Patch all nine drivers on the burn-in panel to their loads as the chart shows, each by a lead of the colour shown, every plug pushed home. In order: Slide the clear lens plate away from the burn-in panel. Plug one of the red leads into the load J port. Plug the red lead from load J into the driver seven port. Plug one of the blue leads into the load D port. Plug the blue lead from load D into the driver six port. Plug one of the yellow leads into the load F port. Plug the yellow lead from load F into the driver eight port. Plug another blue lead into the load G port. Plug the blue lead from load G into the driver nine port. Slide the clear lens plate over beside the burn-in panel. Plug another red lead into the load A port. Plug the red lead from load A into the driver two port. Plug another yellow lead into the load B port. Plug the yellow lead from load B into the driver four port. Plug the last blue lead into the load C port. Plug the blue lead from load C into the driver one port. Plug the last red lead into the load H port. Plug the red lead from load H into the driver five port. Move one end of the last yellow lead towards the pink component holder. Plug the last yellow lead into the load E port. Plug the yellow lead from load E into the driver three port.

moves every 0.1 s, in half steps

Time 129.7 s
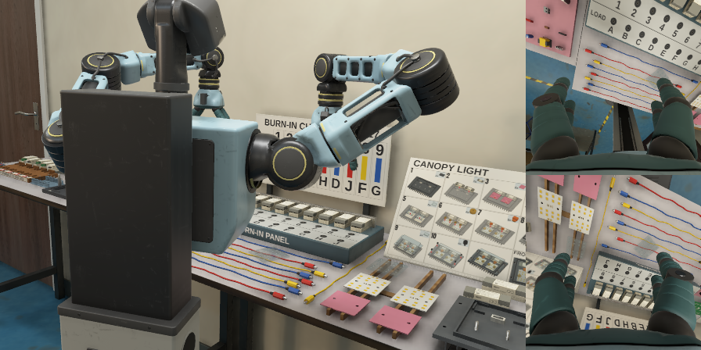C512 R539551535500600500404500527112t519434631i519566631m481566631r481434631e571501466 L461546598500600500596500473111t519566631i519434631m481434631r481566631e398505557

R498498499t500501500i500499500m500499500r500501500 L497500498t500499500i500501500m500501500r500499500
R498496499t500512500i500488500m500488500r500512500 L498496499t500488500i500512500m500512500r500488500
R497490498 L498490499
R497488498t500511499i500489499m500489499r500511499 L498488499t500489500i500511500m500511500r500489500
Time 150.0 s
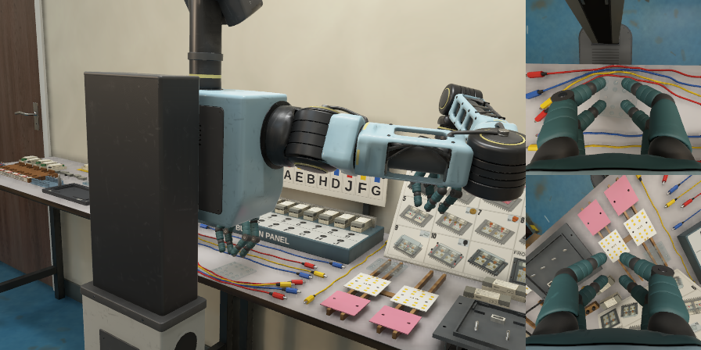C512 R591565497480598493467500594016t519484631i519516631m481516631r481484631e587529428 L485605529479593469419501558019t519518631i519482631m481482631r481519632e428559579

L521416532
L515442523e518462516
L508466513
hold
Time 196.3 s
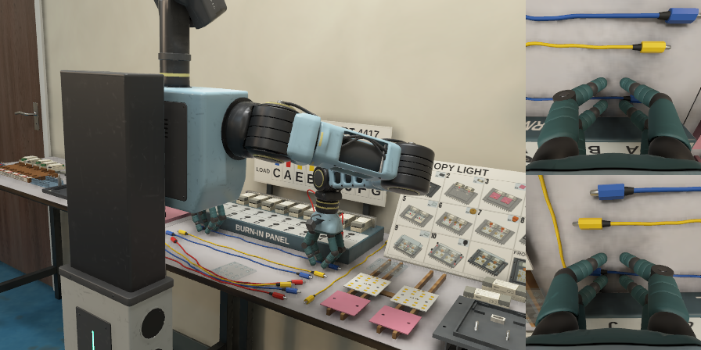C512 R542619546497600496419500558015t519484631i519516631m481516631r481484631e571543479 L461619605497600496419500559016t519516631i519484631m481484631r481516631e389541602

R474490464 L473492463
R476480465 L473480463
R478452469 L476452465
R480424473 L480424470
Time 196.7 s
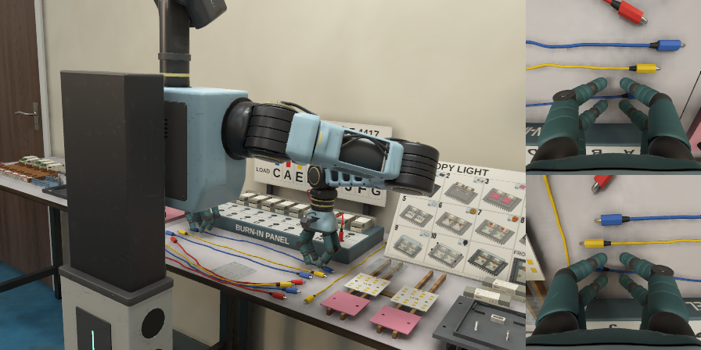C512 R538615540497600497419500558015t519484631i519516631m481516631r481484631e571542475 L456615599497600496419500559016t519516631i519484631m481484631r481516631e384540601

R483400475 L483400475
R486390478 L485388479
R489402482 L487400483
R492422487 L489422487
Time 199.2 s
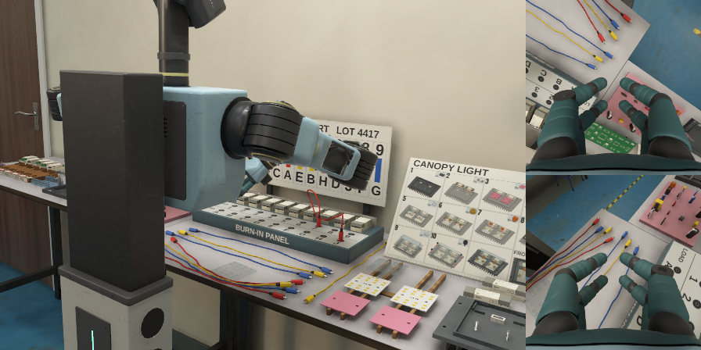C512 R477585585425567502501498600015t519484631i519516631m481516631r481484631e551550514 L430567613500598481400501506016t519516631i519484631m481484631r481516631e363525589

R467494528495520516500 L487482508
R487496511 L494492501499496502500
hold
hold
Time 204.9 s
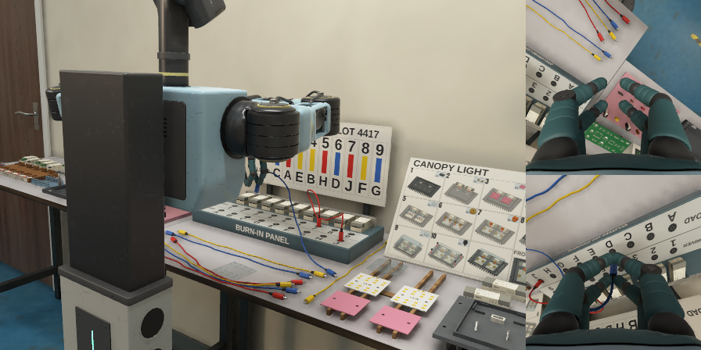C512 R496580600510599509447498585000t519495630i519505632m481507631r481491632e534523531 L428565614500598479400500501016t519516631i519484631m481484631r481516631e362525589

R526544512508488476500
R517544510
R509532504
hold
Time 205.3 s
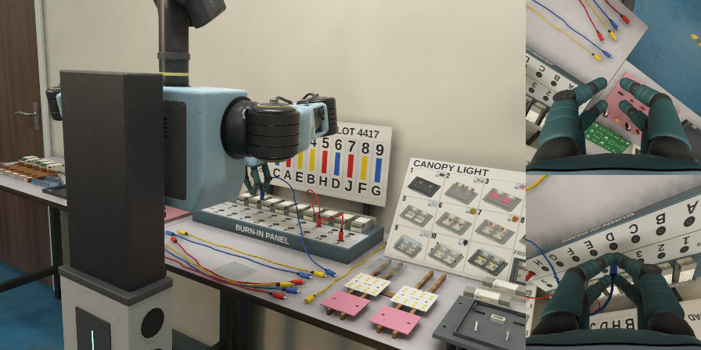C512 R498586602517598512444500583000t519495630i519505632m481507631r481491632e532524532 L428565614500598479400500501016t519516631i519484631m481484631r481516631e362525589

R501506498
R500502497500500500500
hold
Rm500466475
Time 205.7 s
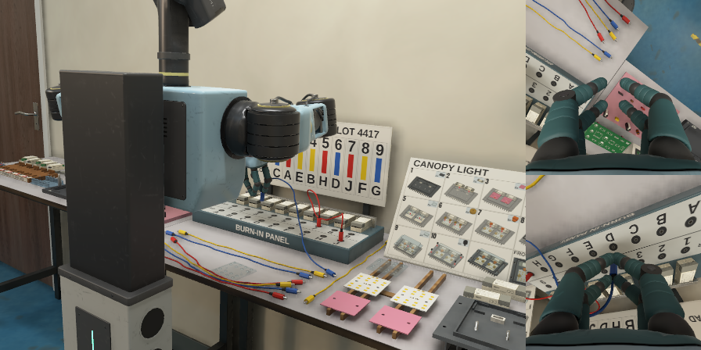C512 R498588602517598512443500582000t519495630i519505632m481507631r481491632e532525532 L428565614500598479400500501016t519516631i519484631m481484631r481516631e362525589

hold
R497498493
R490500490500500497500
R480500483
R466502475497500493500
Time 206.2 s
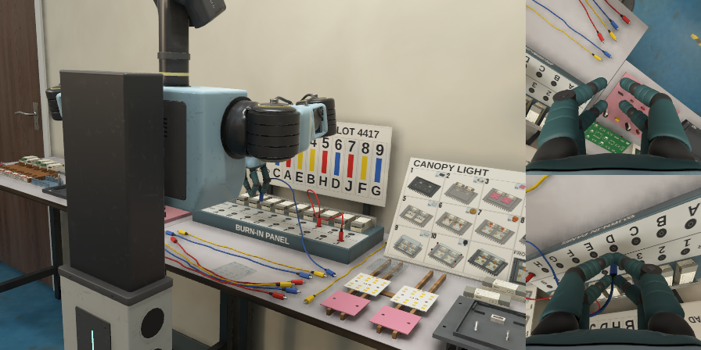C512 R497588601518598511444501583000t519495630i519505632m481507631r481491632e531525533 L428565614500598479400500501016t519516631i519484631m481484631r481516631e362525589

R464510474
R471522479496500495500
R490536490498500496500
R510548503
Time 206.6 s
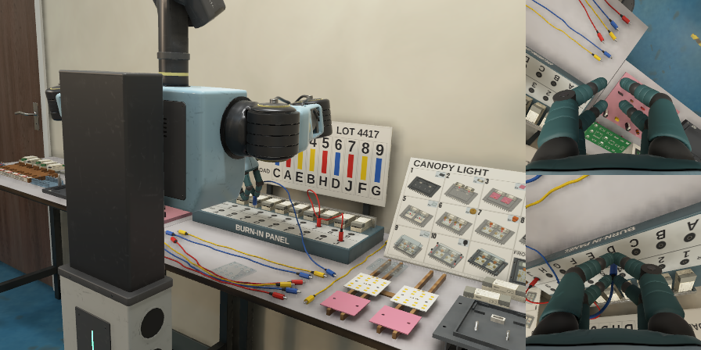C512 R493591598521597510444504582000t519495630i519505632m481507631r481491632e529526534 L428565614500598479400500501016t519516631i519484631m481484631r481516631e362525589

R522550511
R527544514
R524534515
R522526511
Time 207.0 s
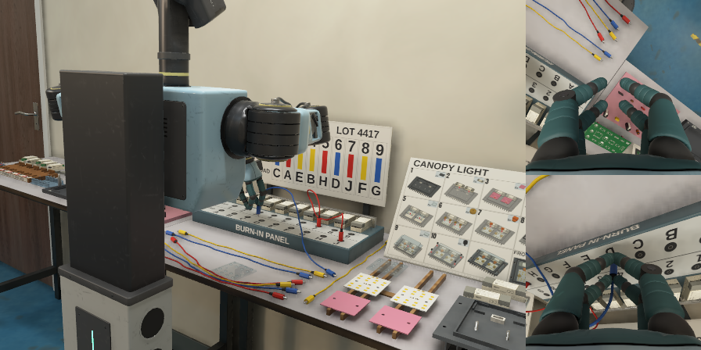C512 R496598601521597509444504582000t519495630i519505632m481507631r481491632e528530534 L428565614500598479400500501016t519516631i519484631m481484631r481516631e362525589

R517518507
R514512505
R507508500
R503506500
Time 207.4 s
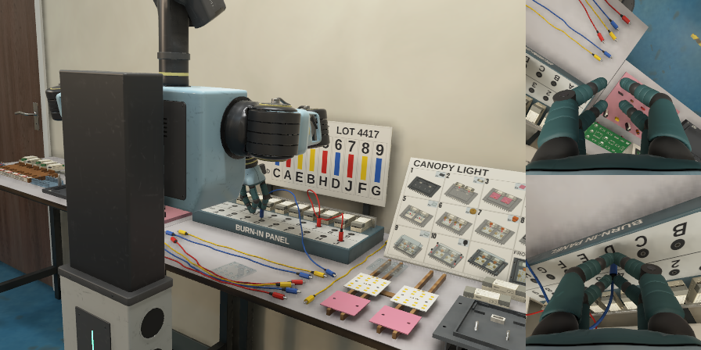C512 R498601602521597509443504582000t519495630i519505632m481507631r481491632e528532534 L428565614500598479400500501016t519516631i519484631m481484631r481516631e362525589

R501508498
R501510498
R500512497
R500512497
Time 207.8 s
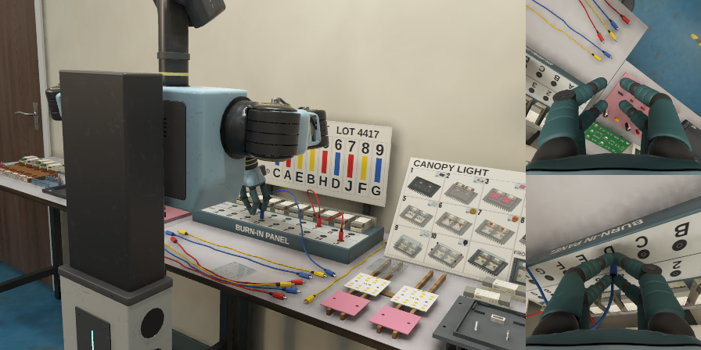C512 R498602602522597510444504582000t519495630i519505632m481507631r481491632e527532534 L428565614500598479400500501016t519516631i519484631m481484631r481516631e362525589

hold
R501510498
hold
hold
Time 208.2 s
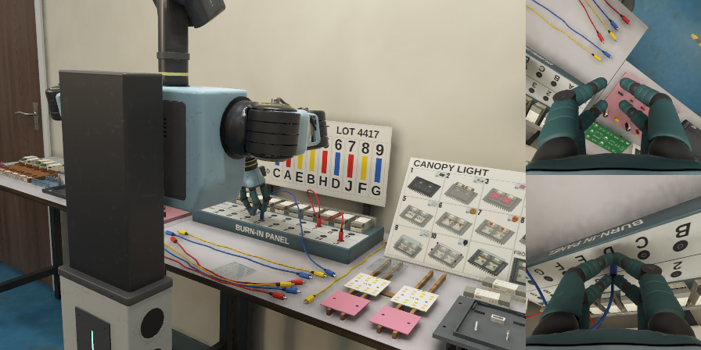C512 R498603603522597510444504582000t519495630i519505632m481507631r481491632e527533534 L428565614500598479400500501016t519516631i519484631m481484631r481516631e362525589

R501506496
hold
hold
R500508497
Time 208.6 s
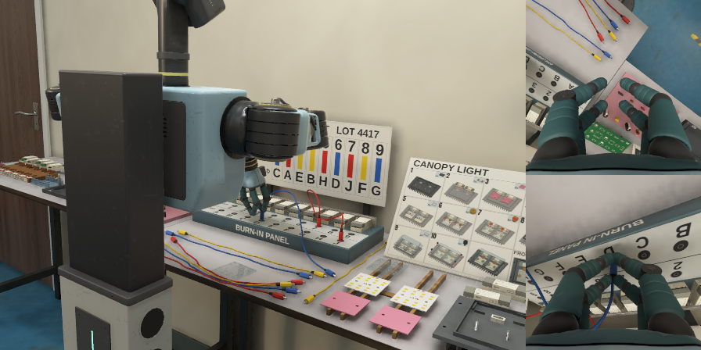C512 R499603602522597510444504582000t519495630i519505632m481507631r481491632e527533534 L428565614500598479400500501016t519516631i519484631m481484631r481516631e362525589

R500512497
R500516497
R501520496
R501520496
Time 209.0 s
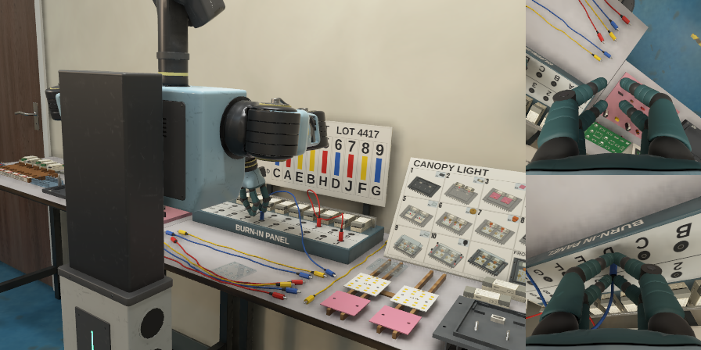C512 R498603602522597510444504582000t519495630i519505632m481507631r481491632e527533534 L428565614500598480400500501016t519516631i519484631m481484631r481516631e362525589

R500520497
hold
hold
R502506497e495498504
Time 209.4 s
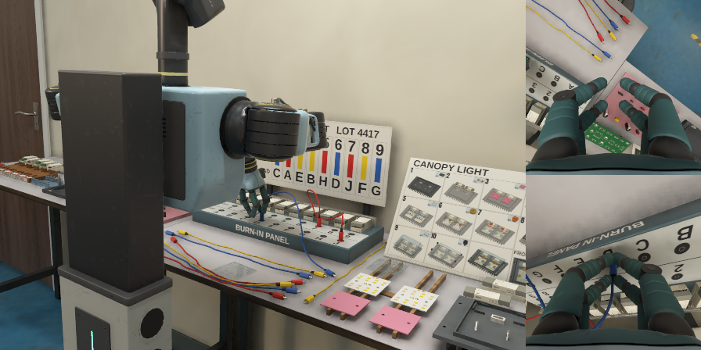C512 R498604602522597511444504582000t519495630i519505632m481507630r481491632e527534534 L428565614500598480400500501016t519516631i519484631m481484631r481516631e363525589

R502500497
R502498497
hold
hold
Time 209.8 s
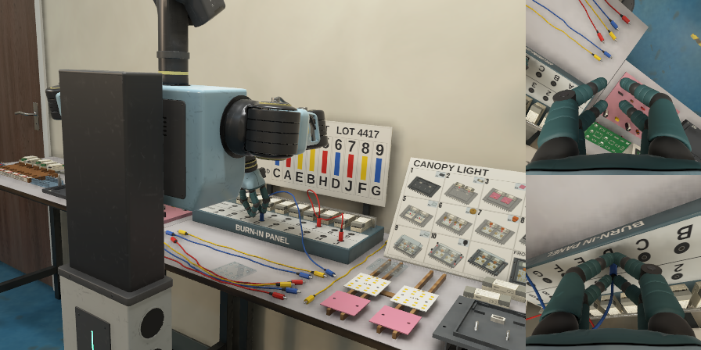C512 R498604602522597510443504582000t519495630i519505632m481507630r481491632e527532534 L428565614500598479400500501016t519516631i519484631m481484631r481516631e362525589

hold
Rt500521487i500467476m500469479r500534477
Rt500509494i500483488m500483490r500519488
Rt500494500i500503498m500502499r500500498
Rt500489501i500511500m500509501r500493500
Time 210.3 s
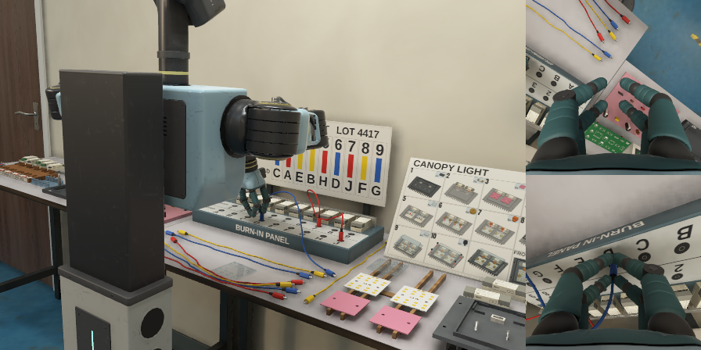C512 R498604602521597510443504582000t519492630i519506630m481509630r481490631e527532534 L428565614500598479400500501016t519516631i519484631m481484631r481516631e362524589

Rm500510501r500493500
Ri500508501m500509501r500493500
Rm500503500r500497500
hold
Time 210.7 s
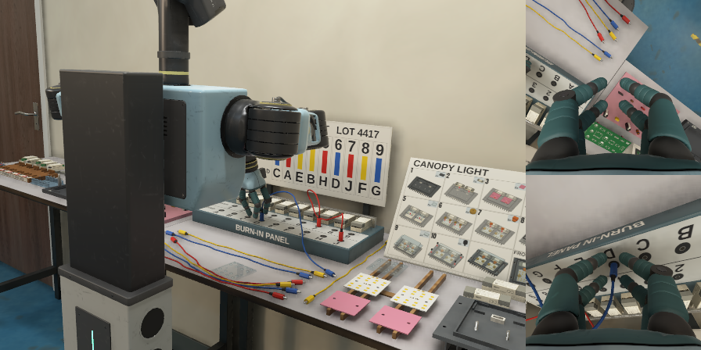C512 R498604602521597510444504582015t519484631i519515631m481517631r481483631e527532534 L428565614500598479400500501016t519516631i519484631m481484631r481516631e362524589

R500490497m500499500r500501500
R500472497
R501440498
R501406498
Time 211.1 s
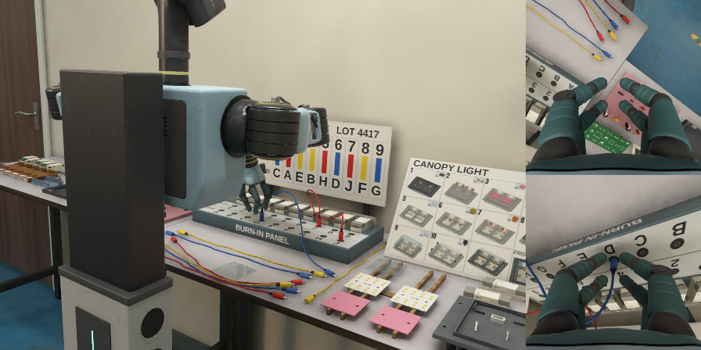C512 R498599603521597510443504582015t519484631i519516631m481516631r481484631e528531534 L428565614500598479400500501016t519516631i519484631m481484631r481516631e362524589

R505384494 L504500495
R509376484499498502500e520436492 L506502495500502500500
R526396464496494502500 L519508491503510500500
R549428436493490507500 L535518486506518499500
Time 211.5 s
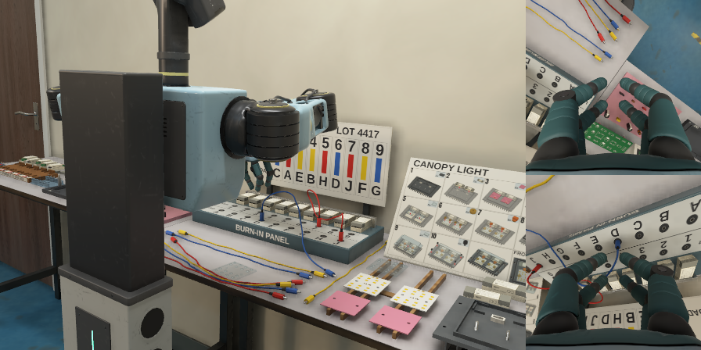C512 R500581600520597510442504581016t519484631i519516631m481516631r481484631e532522532 L429566614499598480400500504016t519516631i519484631m481484631r481516631e363525589

R574466408490486510500 L552528479507528497500
R593492385489482515500 L566536474510534497500
R604510370487480515500e628506395 L573540474510538497500e543506533
R606516364487478515500e619508381 L576542474511540495500e549504531
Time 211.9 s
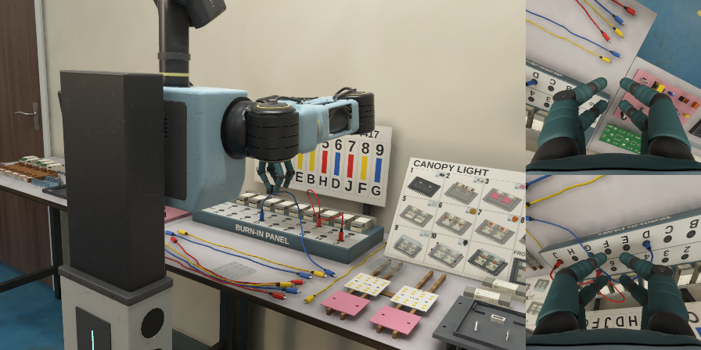C512 R514579583513599507434503575016t519484631i519516631m481516631r481484631e551520520 L440572611497599485402500522016t519516631i519484631m481484631r481516631e368526594

R604520363485478517500 L574542472511540495500
R606520364485478517500 L573542474511540495500
R606520364485478517500 L573542474511540495500
R606522364484478515500 L575542475511540495500
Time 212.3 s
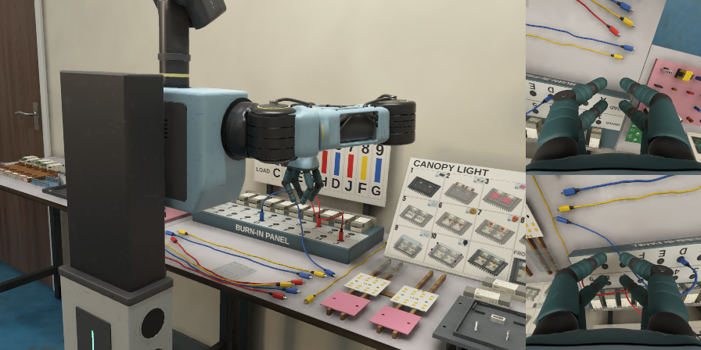C512 R531582562504600502425501566016t519484631i519516631m481516631r481484631e567522498 L451579607496600491410500543016t519516631i519484631m481484631r481516631e377528599

R596530372485480514500e544516364 L566550474508536496500
R575548384487482511500 L553562474508530496500
R547570405491488509500 L530582472505522496500
R513596428 L508600471
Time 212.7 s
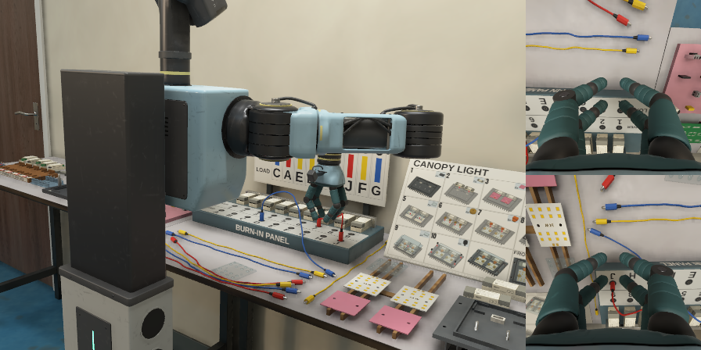C512 R542588546498600497420500559016t519484631i519516631m481516631r481484631e573525478 L459587604496600495417500556016t519516631i519484631m481484631r481516631e385530602

R493606448 L491610471
R483608463497498500500 L486608475501502498500
R484596474 L487598481
R489584485 L491582489
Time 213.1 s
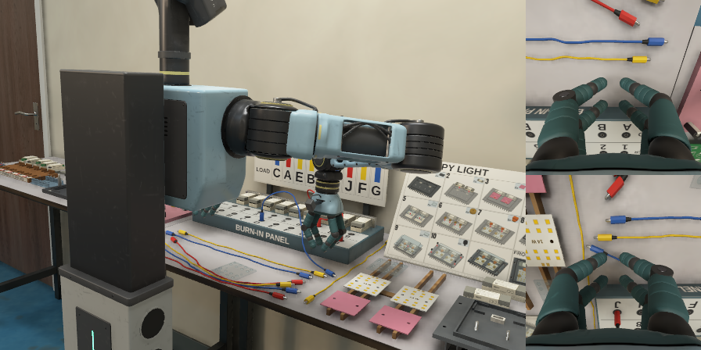C512 R540607539497600495419500558016t519484631i519516631m481516631r481484631e573532474 L458606600497600495419500558016t519516631i519484631m481484631r481516631e385536602

R494570491e497522510 L495570494
R498562496e498516513 L496562495
R498554496 L497554498
R500542497 L498542499
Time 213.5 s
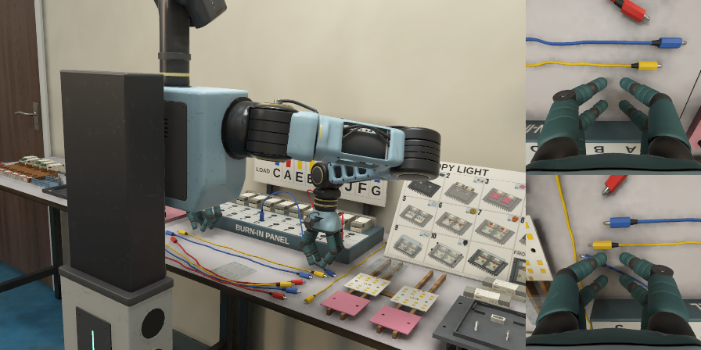C512 R540617538497600495419500558016t519484631i519516631m481516631r481484631e572535476 L458616599497600496419500558016t519516631i519484631m481484631r481516631e386540601

L496524495
R500504497 L494504491
R496476495 L491476486
R493442490 L487442483
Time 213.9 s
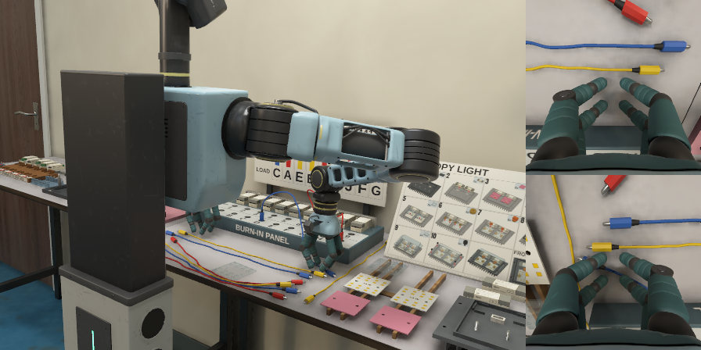C512 R540617538497600495419500558016t519484631i519516631m481516631r481484631e572536476 L457617598497600496419500558016t519516631i519484631m481484631r481516631e385541601

R489412487 L487412481e478462499
R487390483 L485390479
R489392482 L487392481
R490408483 L489408485
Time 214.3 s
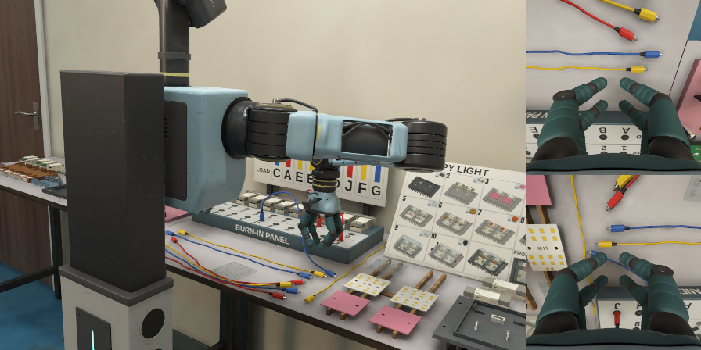C512 R538601536497600496419500558016t519484631i519516631m481516631r481484631e573531472 L455601595498600496419500558016t519516631i519484631m481484631r481516631e381535600

R492436487 L493436490
R495464494 L495462494
hold
R498494499
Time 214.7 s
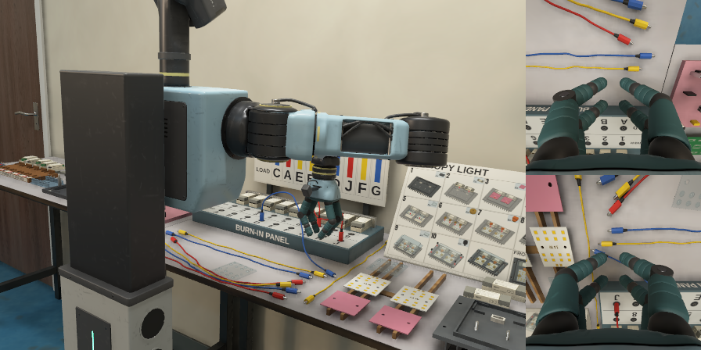C512 R537595535497600495419500558016t519484631i519516631m481516631r481484631e573528470 L454594594497600496419500558016t519516631i519484631m481484631r481516631e379533600

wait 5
R498500499 L500500500
hold
hold
hold
